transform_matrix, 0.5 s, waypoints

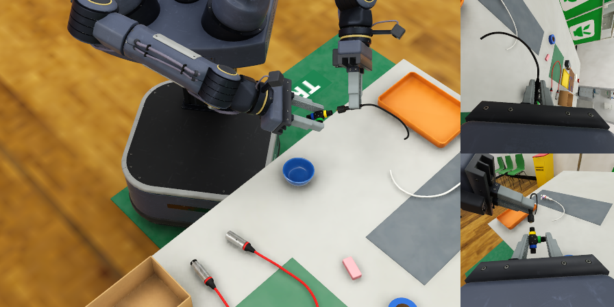R 437 384 121, -17 87 -47, 99 13 -11, 35. L 413 459 150, 81 11 -58, 59 -26 77, 10. Camera 1423 428 1284, -59 -14 -79, -18 98 -4
right matrix: 0.039 0.985 -0.165 0.437 0.479 0.127 0.869 0.384 0.877 -0.113 -0.467 0.121; gripper: 0.035
left matrix: 0.071 0.586 0.807 0.413 0.959 -0.263 0.107 0.459 0.275 0.766 -0.581 0.150; gripper: 0.010

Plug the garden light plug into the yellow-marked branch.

right matrix: 0.040 0.986 -0.164 0.436 0.484 0.125 0.866 0.385 0.874 -0.114 -0.472 0.120; gripper: 0.019
left matrix: 0.060 0.646 0.761 0.414 0.963 -0.237 0.125 0.457 0.261 0.726 -0.636 0.148; gripper: 0.000
